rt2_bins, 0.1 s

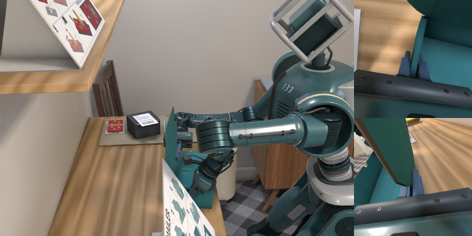R 485 -99 850, 3 97 -26, 100 -3 -1, 3. L 428 115 813, 55 5 -83, -1 -100 -6, 13. Base. Camera 325 1320 1670, 10 -90 -42, -100 -10 -2

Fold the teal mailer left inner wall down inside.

0 128 128 128 128 128 128 255 128 128 124 130 128 129 232 128 128 128
